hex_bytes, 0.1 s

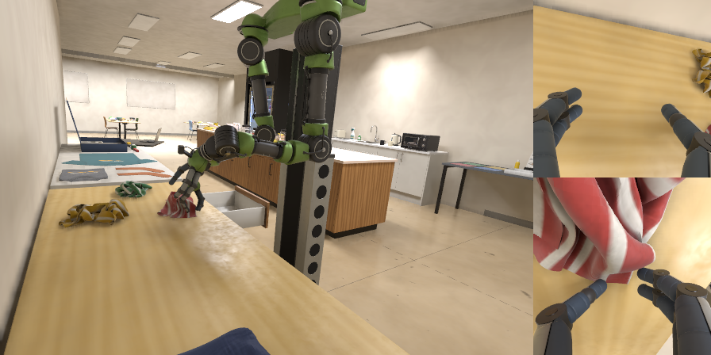R -326 473 1368, 13 98 -13, 71 0 70, 38, tips 0 -28 146, 12 27 147, -12 27 147. L -279 256 935, -57 81 -17, -49 -16 86, 100, tips 0 59 145, 12 -58 147, -12 -58 146. Base. Camera 1309, 2 21 98, 100 -7 0

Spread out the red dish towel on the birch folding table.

8038018307F180E803B30800800800800800800800800800800800800800800800351800800800800800800800800800800800800
